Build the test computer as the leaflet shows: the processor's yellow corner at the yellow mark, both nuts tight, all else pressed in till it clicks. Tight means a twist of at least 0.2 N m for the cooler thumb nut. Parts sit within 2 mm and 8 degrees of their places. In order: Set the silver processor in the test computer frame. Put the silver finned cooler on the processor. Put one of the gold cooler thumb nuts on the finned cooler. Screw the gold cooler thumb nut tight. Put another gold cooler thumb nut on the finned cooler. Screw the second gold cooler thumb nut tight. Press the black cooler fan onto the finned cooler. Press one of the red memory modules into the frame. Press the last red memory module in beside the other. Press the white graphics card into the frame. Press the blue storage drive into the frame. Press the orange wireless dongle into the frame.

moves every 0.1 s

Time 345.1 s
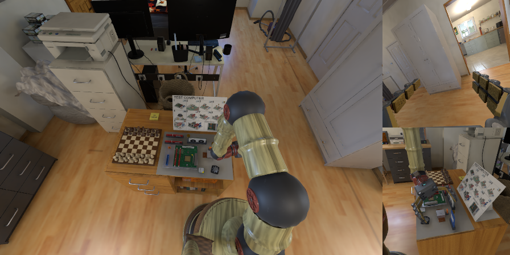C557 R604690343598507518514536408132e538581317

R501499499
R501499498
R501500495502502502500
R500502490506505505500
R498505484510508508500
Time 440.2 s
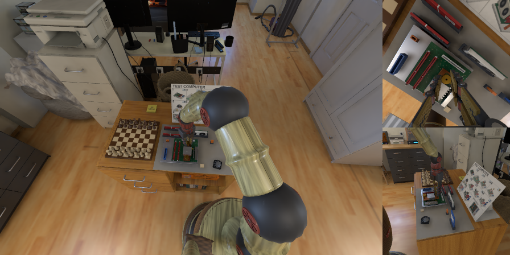C557 R495719364501600500582500558024e520567304

hold
hold
hold
hold
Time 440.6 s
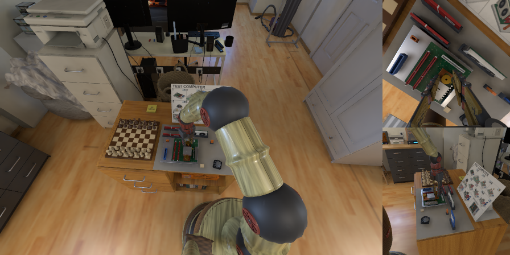C557 R495719364501600500582499558037e520567304

R500497498
R500491498
R502485498500500501534
R507483496500499501500
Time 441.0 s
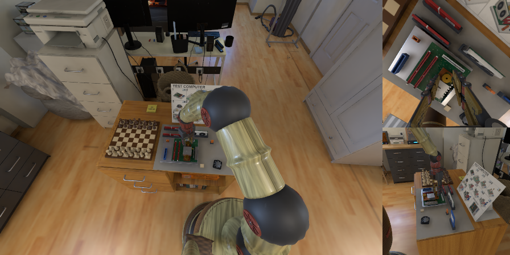C557 R495716364500600501582499558037e521565303

R515486490499497500500
R527493482500492500500
R538499475500488500500
R549506468500484500500
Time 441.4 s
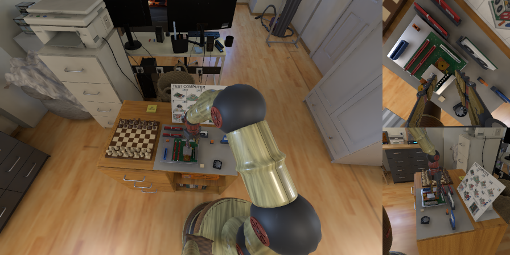C557 R505714358500600500575500566055e527560298

R554508465500480499500
R556512463500477499500
R555513464500475499500
R551514466499477499500
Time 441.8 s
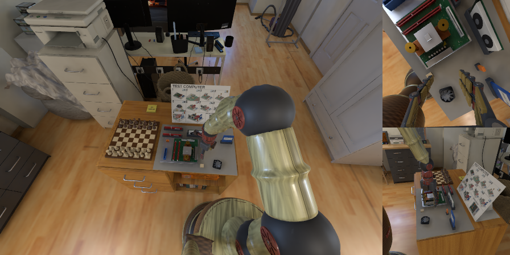C557 R526719344500600501552500586071e537557294

R546513470499481499500
R537514476500486499500
R528514482500490499500
R517513488500494499500
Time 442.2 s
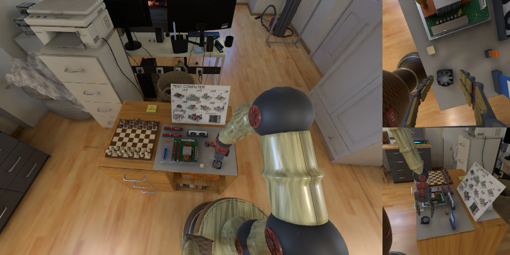C557 R541725334500600500532500595071e544558295

R508510494500497499500
R503505498
R501501499
hold
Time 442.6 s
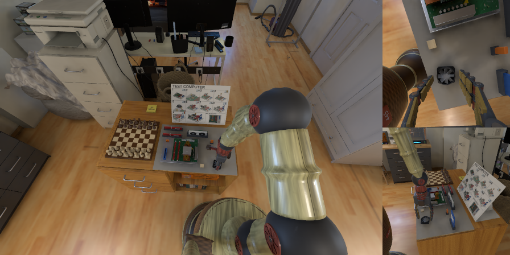C557 R543728332500600500529500596071e545560296

hold
R500501499
R500505499
R500510499
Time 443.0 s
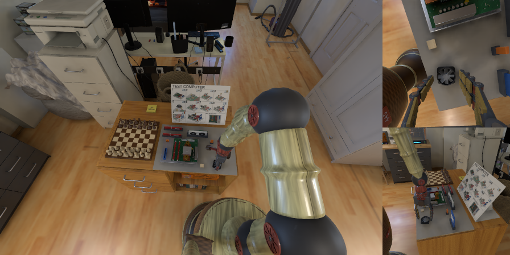C557 R543729332500600500529500596071e545561297

R501511500
R501508500
R501504499500499500472
hold
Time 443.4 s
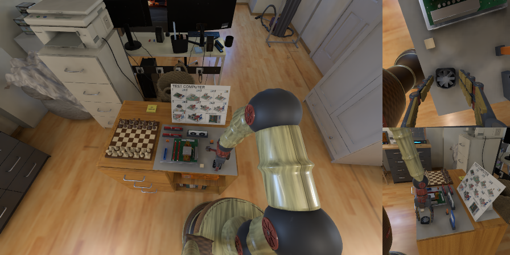C557 R543733332501600500529500596071e545564300

hold
hold
R501499499
hold
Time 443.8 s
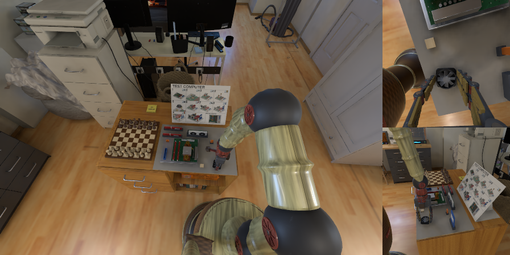C557 R543733332501600500529500596056e545564300

hold
hold
R500498499
R500492499
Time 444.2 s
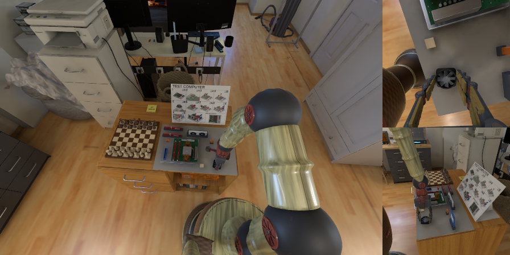C557 R543733332501600500529500596055e545564300

R498484500500498500500
R489474504500491500500
R478470508500481500500
R465470513500469500500
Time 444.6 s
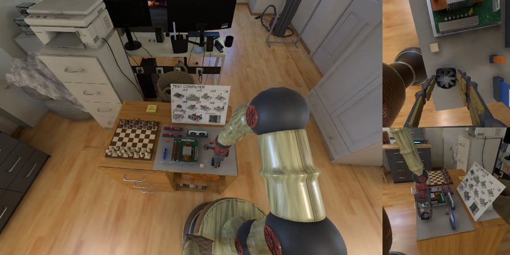C557 R539725334501600500516500599055e542558295

R456474516499459501500
R451477519499451501500
R450480520499447501500
R450483519500446501500
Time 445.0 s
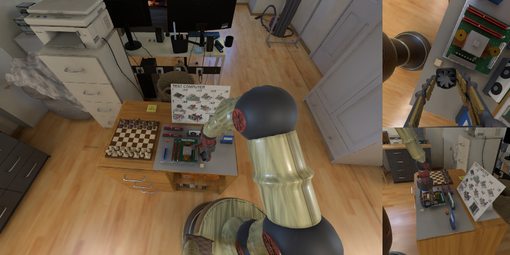C557 R520716342501600500453501588055e533555292

R450484518500446501500
R452488517500448501500
R457493516500451501500
R467502513499460501500
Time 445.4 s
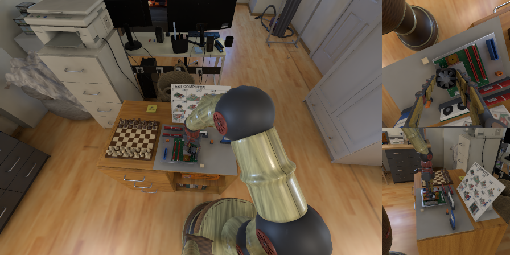C557 R501711349501600500406501535055e525556293

R476508509500471501500
R487511504500483501500
R495510501501492501500
hold
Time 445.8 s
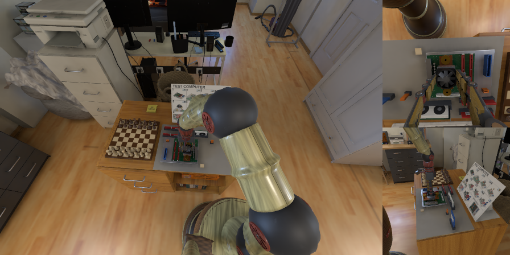C557 R495716352501600500400501507055e520560297

hold
R501498499
hold
hold
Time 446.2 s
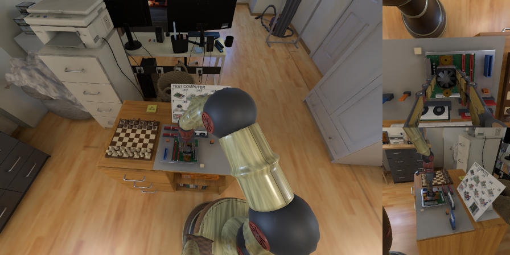C557 R495716352500600500400500507055e520561297

hold
R500499499
R500500498
R500502498
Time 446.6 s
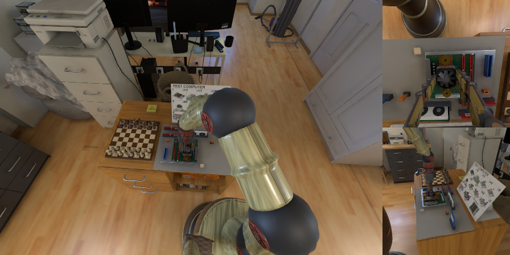C557 R494717352501600500400500507055e520561297

R500502498
R501503499
R501504499
R501505499
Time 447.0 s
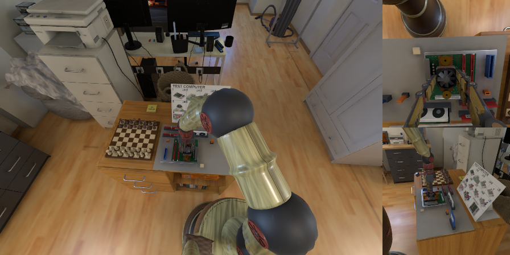C557 R494719352500600500400500507055e519562298

R501506498
R501508498
R501510498
hold
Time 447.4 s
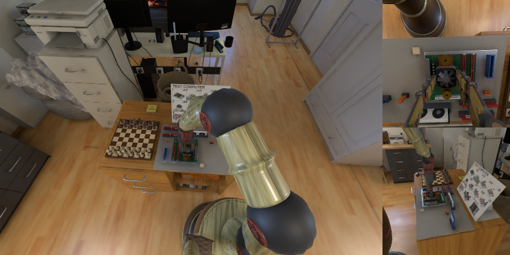C557 R494719353500600500400500507055e519563300

hold
R500505498
R500501498
R500499498
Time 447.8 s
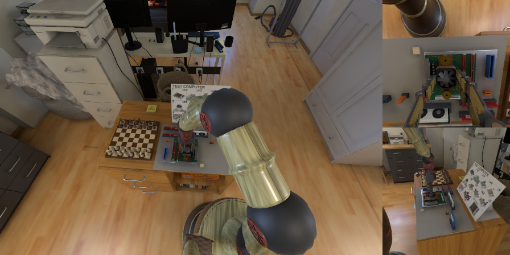C557 R494719352500600500400500507055e519563299

R500497498
hold
hold
R500497498500500500513
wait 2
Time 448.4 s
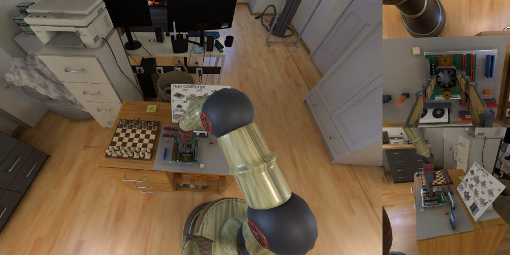C557 R494719352500600500400500507055e519562298

hold
hold
hold
hold
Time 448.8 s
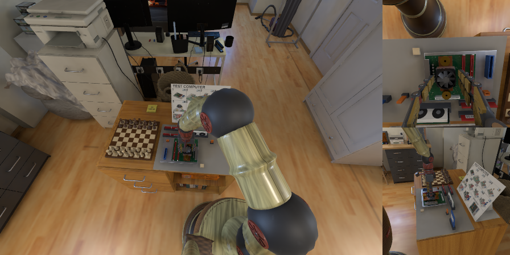C557 R494718352500600500400500507068e520562298

hold
R501494499
R501487499
R500481501500502500460
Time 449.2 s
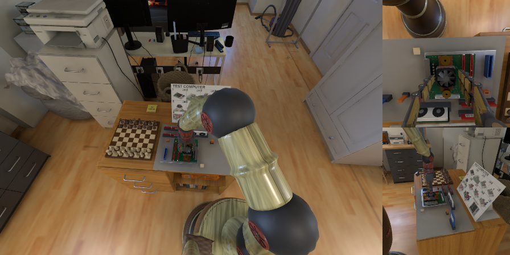C557 R494717352500600500400500507068e520561297

R497481506500505500460
R492487516500512500460
R484494529500522500500
R477500542500534500500
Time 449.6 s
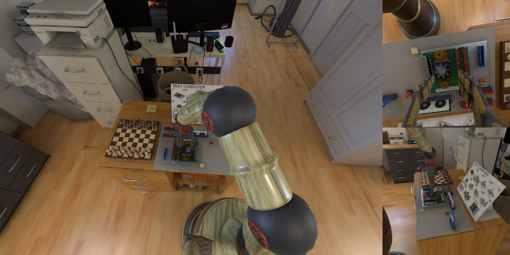C557 R491712359500600500403500524064e519561299

R472505552500544500460
R470508556500551500466
R469509557501555501500
R470510554502554501500
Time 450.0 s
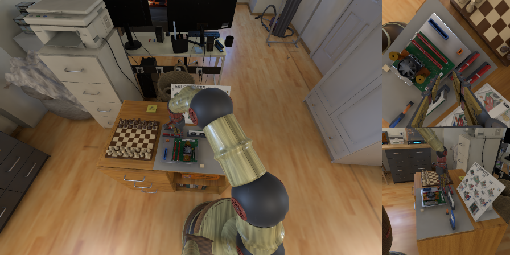C557 R479715381501600498440502580031e513574311

R473511549502551501500
R478512541502543500500
R482512532502534501500
R488512521501522501500
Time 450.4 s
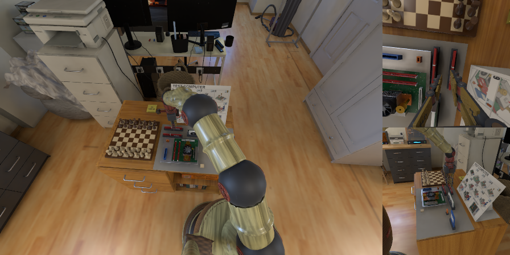C557 R470721398501600499497501600023e507589321

R494511511501511501500
R498507503501504501500
R500502500
R501498499501500500500
